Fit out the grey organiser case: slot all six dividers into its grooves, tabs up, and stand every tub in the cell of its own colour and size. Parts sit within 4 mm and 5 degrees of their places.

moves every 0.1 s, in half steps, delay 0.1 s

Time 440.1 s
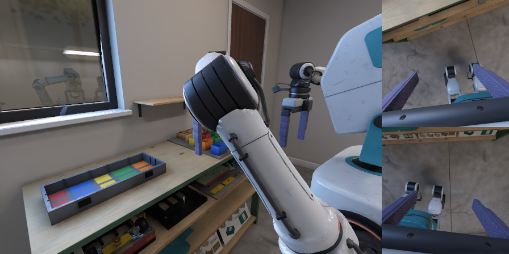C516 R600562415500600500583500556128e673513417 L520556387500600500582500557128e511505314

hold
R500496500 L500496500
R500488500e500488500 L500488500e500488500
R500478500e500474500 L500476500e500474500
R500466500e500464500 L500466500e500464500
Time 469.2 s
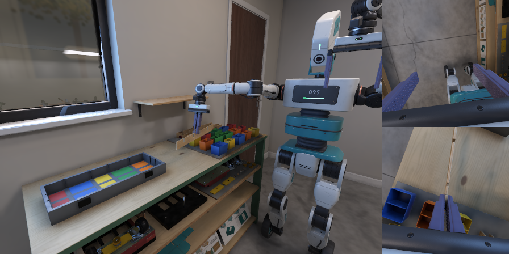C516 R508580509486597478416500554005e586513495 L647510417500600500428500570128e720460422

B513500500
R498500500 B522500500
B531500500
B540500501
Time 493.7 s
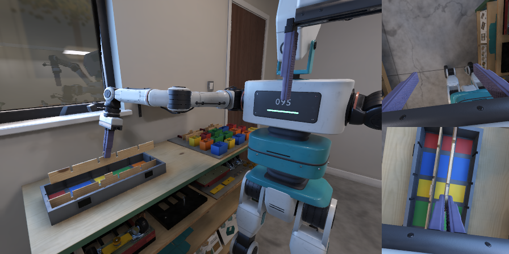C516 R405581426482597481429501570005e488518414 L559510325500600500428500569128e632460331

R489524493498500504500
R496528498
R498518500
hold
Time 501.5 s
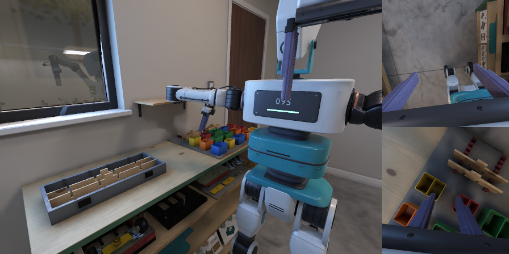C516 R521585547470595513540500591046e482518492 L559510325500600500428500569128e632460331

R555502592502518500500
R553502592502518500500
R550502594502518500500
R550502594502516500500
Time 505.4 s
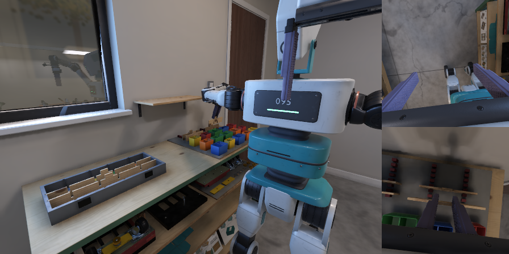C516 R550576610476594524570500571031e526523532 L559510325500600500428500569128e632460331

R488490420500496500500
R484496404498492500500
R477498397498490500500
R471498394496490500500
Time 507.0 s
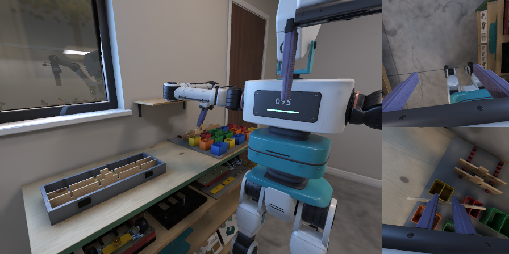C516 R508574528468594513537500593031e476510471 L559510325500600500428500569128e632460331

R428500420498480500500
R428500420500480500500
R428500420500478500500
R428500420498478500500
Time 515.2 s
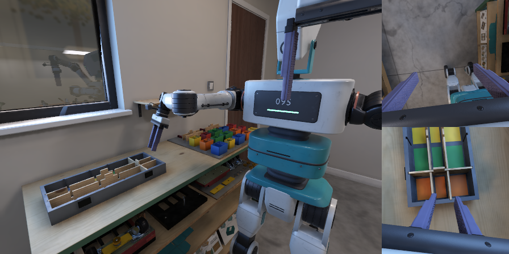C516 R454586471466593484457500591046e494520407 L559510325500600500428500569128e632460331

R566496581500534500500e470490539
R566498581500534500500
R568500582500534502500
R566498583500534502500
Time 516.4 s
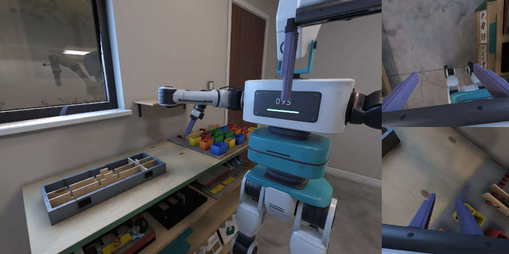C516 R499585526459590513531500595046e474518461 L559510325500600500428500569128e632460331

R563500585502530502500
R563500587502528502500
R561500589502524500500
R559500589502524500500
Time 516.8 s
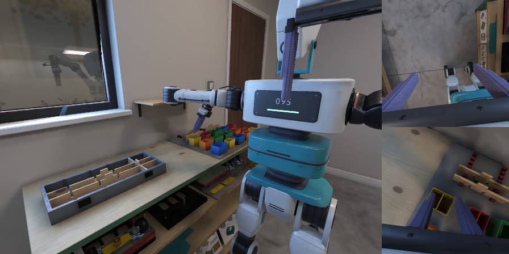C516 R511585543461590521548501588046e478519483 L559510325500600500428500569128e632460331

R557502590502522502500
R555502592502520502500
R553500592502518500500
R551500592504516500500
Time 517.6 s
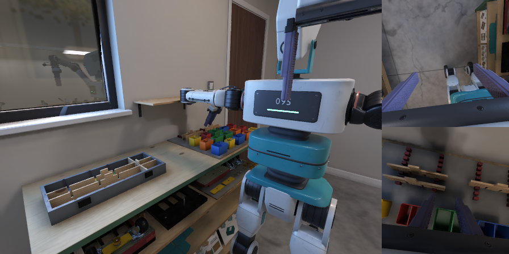C516 R534586584465589530567501574046e499523516 L559510325500600500428500569128e632460331

R540500597502506500500
R540500599
R536502596504504500500
R533504592
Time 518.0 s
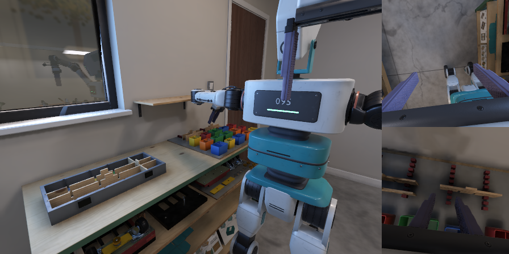C516 R543586606466589532570501572046e516526528 L559510325500600500428500569128e632460331

R522508577
R510516555
R501514532
R497506512
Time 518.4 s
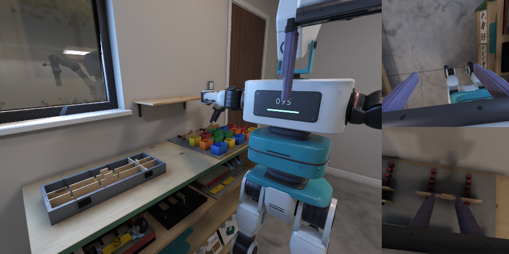C516 R547589618466588532570501571046e529527533 L559510325500600500428500569128e632460331

hold
hold
hold
R493512507
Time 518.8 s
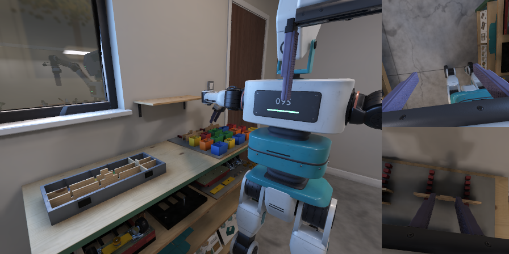C516 R547589618466588533570500571046e528527533 L559510325500600500428500569128e632460331

R488524515
R486530515
R489530511
R493518507
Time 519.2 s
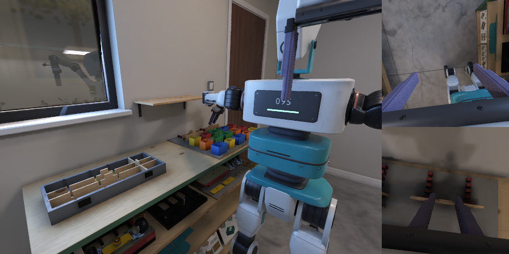C516 R544596621466588533570500571046e530529533 L559510325500600500428500569128e632460331

hold
hold
R500500498500500500474
hold
hold
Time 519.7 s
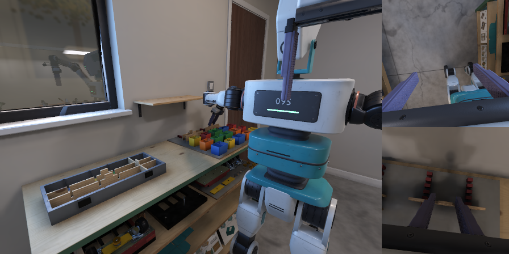C516 R544596621466588533570500571046e531530533 L559510325500600500428500569128e632460331

hold
hold
hold
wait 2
R500484500
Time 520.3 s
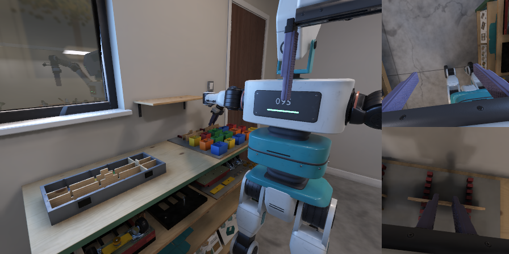C516 R544595621466588533570500571031e531530533 L559510325500600500428500569128e632460331

R500468500
R498456500
R500446500
R500434496
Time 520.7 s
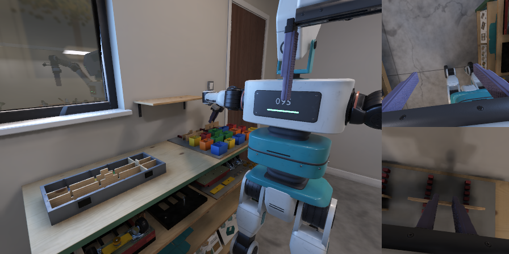C516 R544587621467588533570500571031e530527533 L559510325500600500428500569128e632460331

R501430488
R503450468500496500500
R503476448500494500500
R500490426500494500500
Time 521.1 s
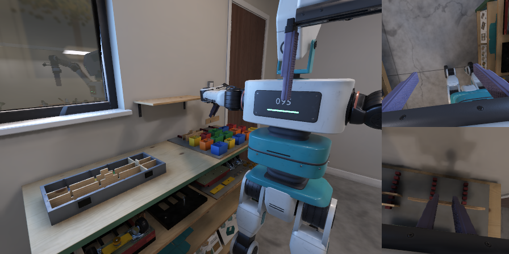C516 R544576615466588533569500573031e524524531 L559510325500600500428500569128e632460331

R494496405498492500500
R483498396498490500500
R473500395498490500500
R464500398496490500500
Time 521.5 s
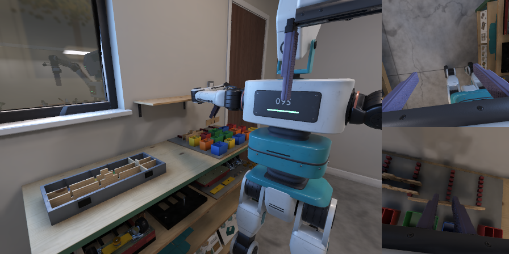C516 R540575590464588531564499577031e508524523 L559510325500600500428500569128e632460331

R458500401496490500500
R452500402498490500500
R446500404498490500500
R441500407496490500500e441498433
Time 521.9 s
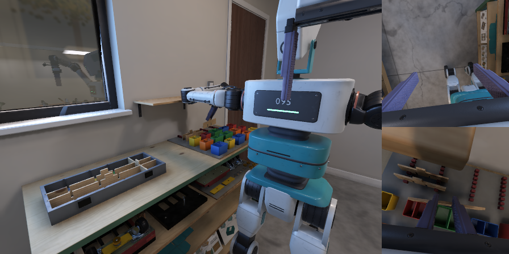C516 R529574569462588529559499581031e494522511 L559510325500600500428500569128e632460331

R439500411496490500500e443504426 Le500502500
R435500413498490500500e446504420
R435502413498492500500e449494408
R433504415498492500500e454476399
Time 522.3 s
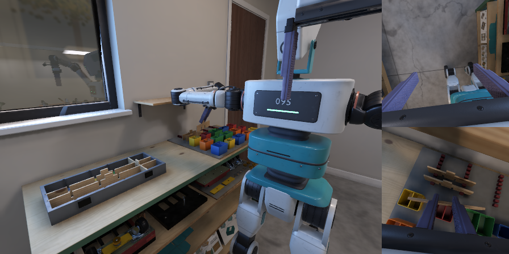C516 R514574550460588526553499585031e481522492 L559510325500600500428500569128e632460331

R430502418498492500500e462452387
R428498420498492500500e472450380
R428496422500492500500e483468376
R426498424500492500500e491492372
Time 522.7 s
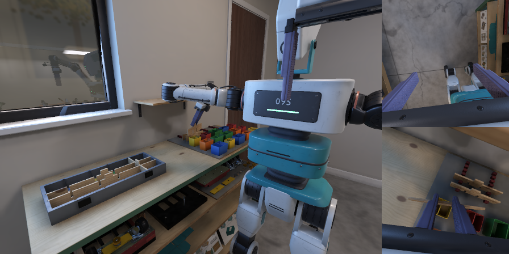C516 R498574532459588523548499588031e475513466 L559510325500600500428500569128e632460331

R426502424498492500500
R426502424498490500500
R426500422500488502500
R426500422500486502500
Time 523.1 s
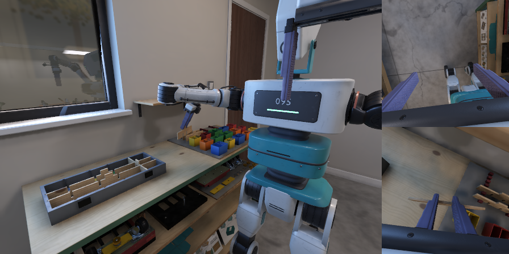C516 R482574515457588520541500591031e477514437 L559510325500600500428500569128e632460331

R426500422500486500500
R426500420498484500500
R428500418498482500500
R428500420500480502500
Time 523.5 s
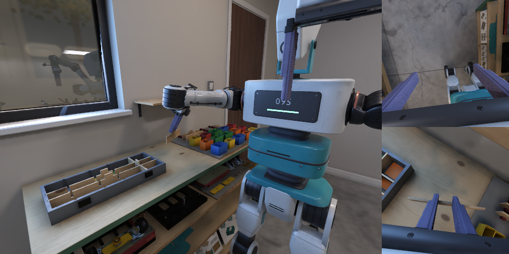C516 R466574498456589514530500595031e488517415 L559510325500600500428500569128e632460331

R430500418500478502500
R430502416500474500500
R430502416500472500500
R430500416498470502500
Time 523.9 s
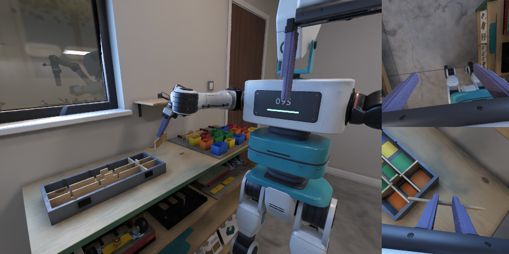C516 R450575479454588505510500599031e497519403 L559510325500600500428500569128e632460331

R433500415498470502500
R435502415500468500500
R437502415500464500500e513496489
R440502419498464502500
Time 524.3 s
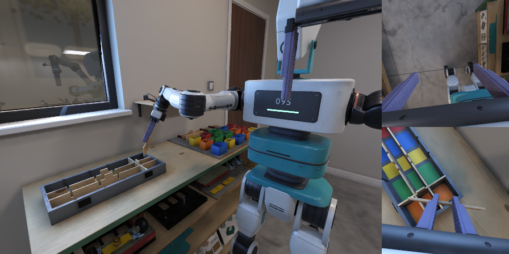C516 R437575462454589495488500599031e502519399 L559510325500600500428500569128e632460331

R446500424498464502500
R451500427500464502500
R453502431500464502500
R457502433500464500500
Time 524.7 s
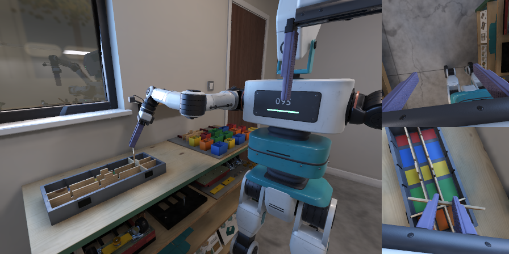C516 R424575444458588480458500591031e502520399 L559511325500600500428500569128e632460331

R460502438500464500500
R464502440498464502500e484492514
R466502444498466502500
R473508453498472500500
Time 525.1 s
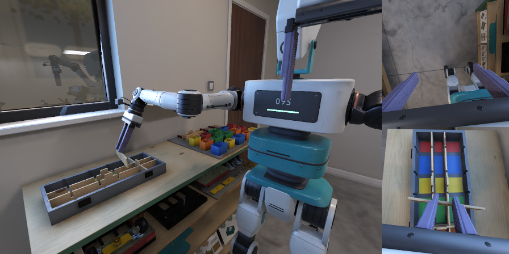C516 R417576432464588470437501578031e498519403 L559510325500600500428500569128e632460331

R479516466496480498500
R486524478494486495500
R493528489494492495500
R498520498496498498500
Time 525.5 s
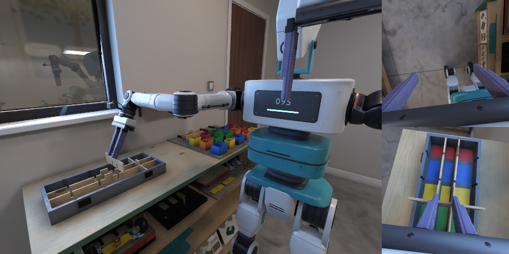C516 R414582427471588463429506570031e494521407 L559510325500600500428500569128e632460331

R500506500
hold
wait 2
R500502500
R500506500
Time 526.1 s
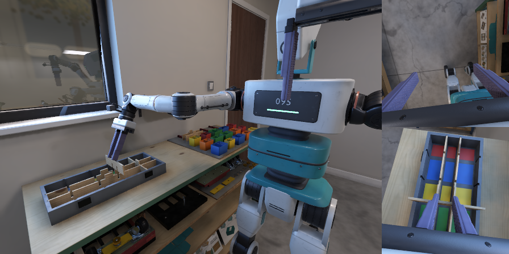C516 R414582427471588463429506570031e494522407 L559510325500600500428500569128e632460331

R500510500
R500510500
R500510500
R500508502
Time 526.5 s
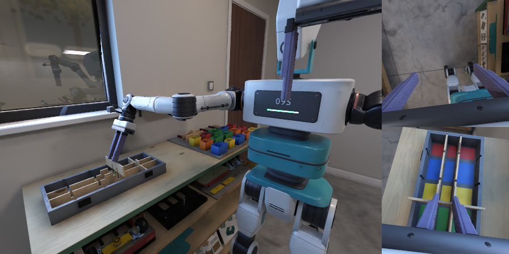C516 R414584427471588463429506570031e494523407 L559510325500600500428500569128e632460331

R500506502
R498506502
R500506500502500502500
R502506500504500504500
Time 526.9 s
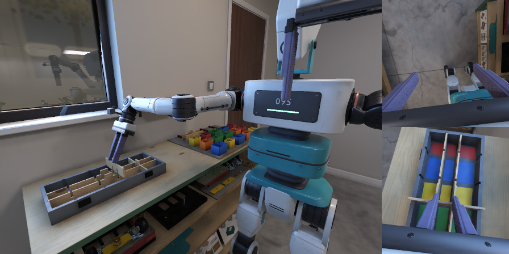C516 R414585427470588463429505570031e494524407 L559510325500600500428500569128e632460331

R502508498505500507500
R502508496506502505500
R502508498504500502500
R500508500
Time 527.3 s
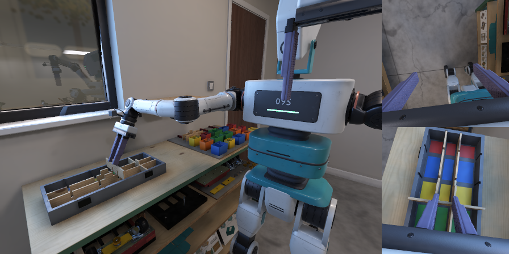C516 R414587427467588466429500570031e497526404 L559510325500600500428500569128e632460331

R500510500500500500500
R500510500
hold
hold
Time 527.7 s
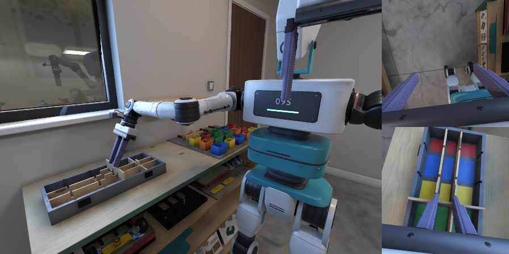C516 R414589427467588466429500570031e497527404 L559510325500600500428500569128e632460331

hold
R500500500
R500504500
R500508500
R500510500
R500510500
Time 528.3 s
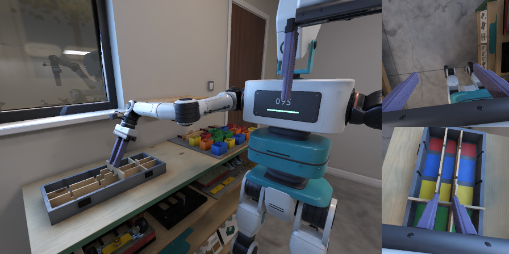C516 R414590427467588466429500570031e497527404 L559510325500600500428500569128e632460331

R500512500
R500512500
R500512500e500498500
R500510500
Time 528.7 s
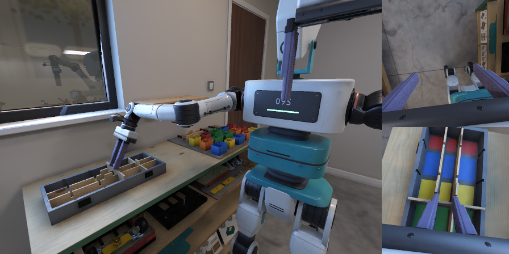C516 R414593427467588466429500570031e496528404 L559510325500600500428500569128e632460331

R500510500
R502512500
R500512500
R500510500
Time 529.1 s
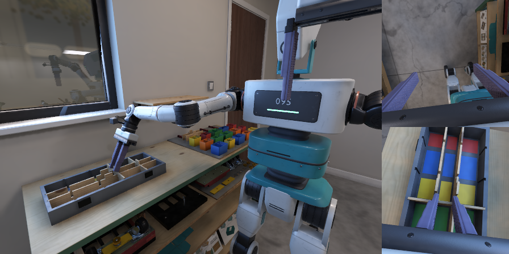C516 R414595427467588466429500570031e496529404 L559510325500600500428500569128e632460331

hold
hold
R500502500500500500511
hold
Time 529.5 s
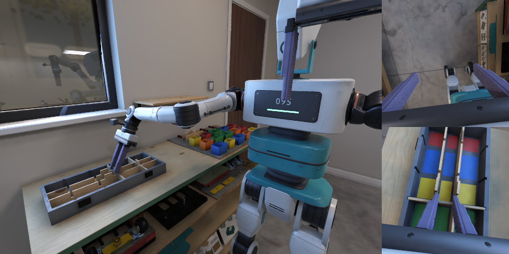C516 R414596427467588466429500570034e496530404 L559510325500600500428500569128e632460331

hold
hold
R504492502
R509476509
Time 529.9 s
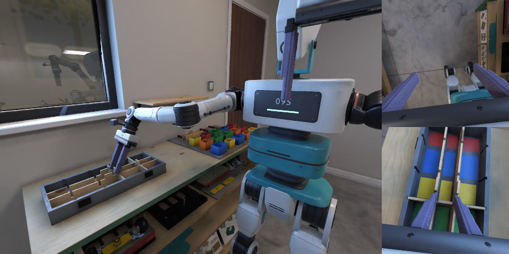C516 R415595427467588466429500570042e497529404 L559510325500600500428500569128e632460331

R518460520500502500500
R527454533500506500500
R535464548500512500500
R544480563498520500500e505484494
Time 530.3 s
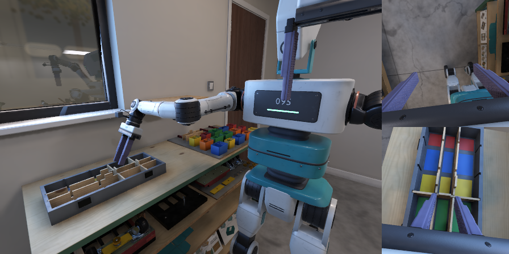C516 R420587434465588468433500574042e498526403 L559510325500600500428500569128e632460331

R552492576498526502504e502488498
R558496584498528502500
R559498587500530500500
R559498589500530500500
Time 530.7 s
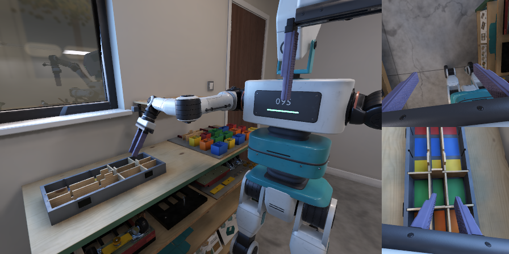C516 R433586452457587475450500587045e498524403 L559510325500600500428500569128e632460331

R559498591500530500500e482498518
R561498591500532500500e477496526
R561498591500530502500e473496529
R559498591500530502500
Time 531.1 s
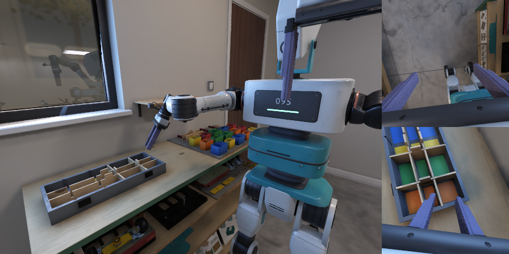C516 R448585475450586487474500597046e493524408 L559511325500600500428500569128e632460331

R559498589500530500500
R561500591500530500500
R561500591500532502500
R561500591500532502500
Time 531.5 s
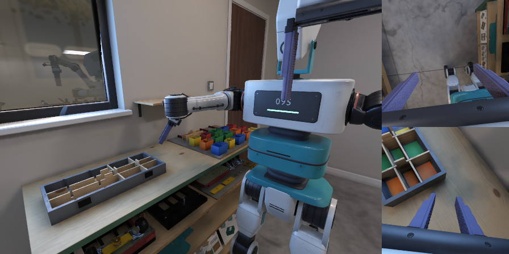C516 R461585495447585499498501600046e484525420 L559510325500600500428500569128e632460331

R561500591500530500500
R561502593502530500500
R561502593502530502500e469498583
R561500591502530502500
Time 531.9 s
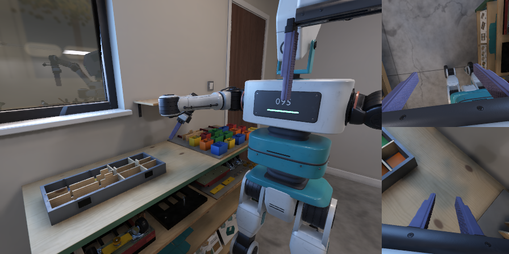C516 R475585515447584511521500598046e477525438 L559510325500600500428500569128e632460331

R563502591500530502500
R563502591502530502500
R563502591502532500500
R563502591502532500500
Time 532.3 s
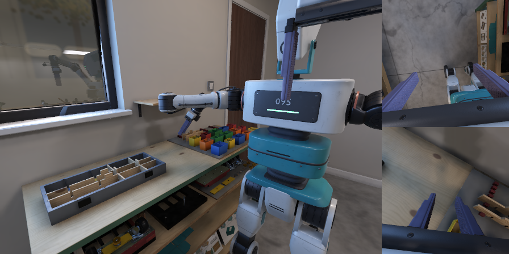C516 R487585533450583522541500591046e474525460 L559510325500600500428500569128e632460331

R563504591502530502500
R563504591502530502500
R563504589502530500500
R559504585502530500500
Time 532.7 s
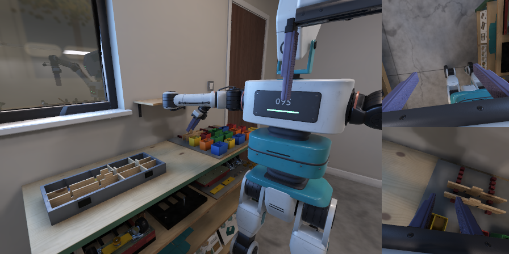C516 R501586553455583534560501580046e477525479 L559510325500600500428500569128e632460331

R547508571502524500500
R525516551502516500500
R507516529502508500500
R501508510
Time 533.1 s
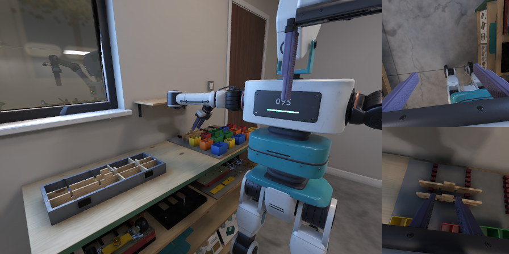C516 R508589565459582540570500571046e480525488 L559510325500600500428500569128e632460331

hold
hold
R493512509
R488524519
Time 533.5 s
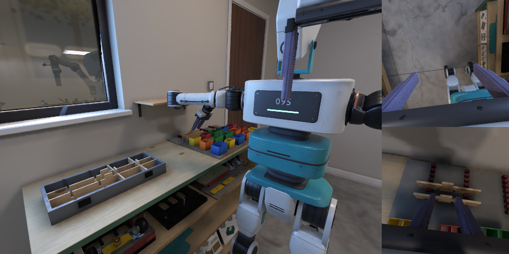C516 R507591567459582540570500571046e480525489 L559511325500600500428500569128e632460331

R486530519
R486528515
R491516507
hold
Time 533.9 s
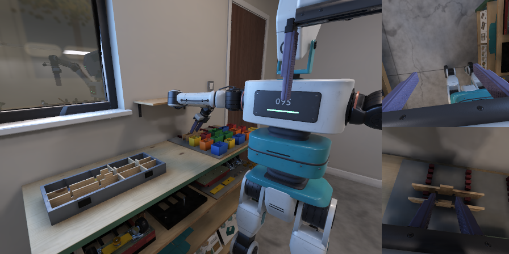C516 R505595569459582540570500571046e480525490 L559510325500600500428500569128e632460331

R500500500
R500500500500500500474
hold
hold
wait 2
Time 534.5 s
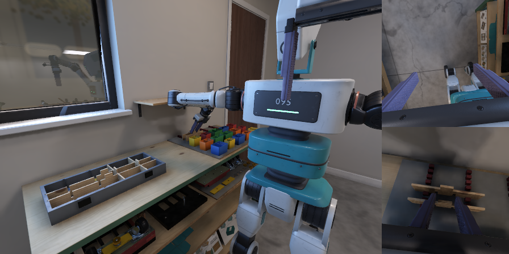C516 R505595569459582540570500571031e480525490 L559510325500600500428500569128e632460331

hold
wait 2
R500484500
R500468498
R507456491
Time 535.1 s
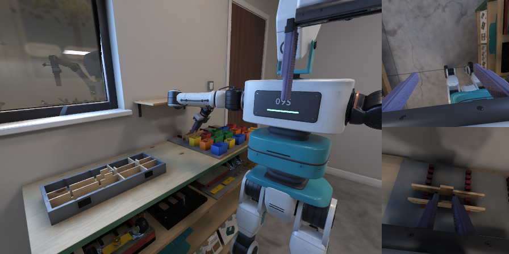C516 R505592569459582540570500571031e480525489 L559510325500600500428500569128e632460331

R516450484
R523442474
R524438464500498500500
R505450454500492500500
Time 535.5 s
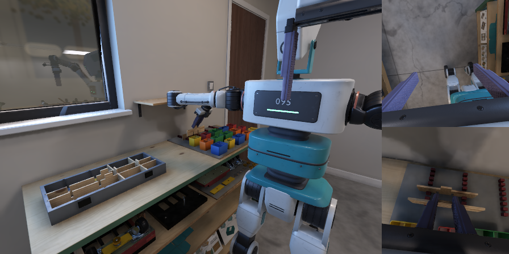C516 R509579563459582540570500571031e479525487 L559510325500600500428500569128e632460331

R480470446500488500500
R455486433500482500500
R438494423500476500500e480490425
R430498416500474500500e483478416
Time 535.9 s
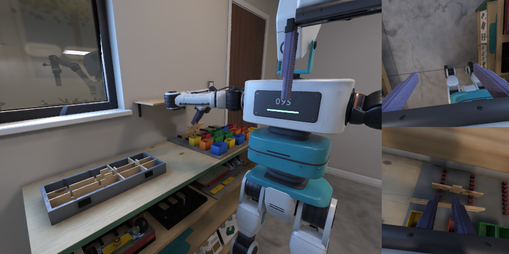C516 R500575549455582535560499580031e476525475 L559511325500600500428500569128e632460331

R429498414498474500500e490460406
R431496412498474500500e494468401
R431496412500474502500
R433498413500474502500
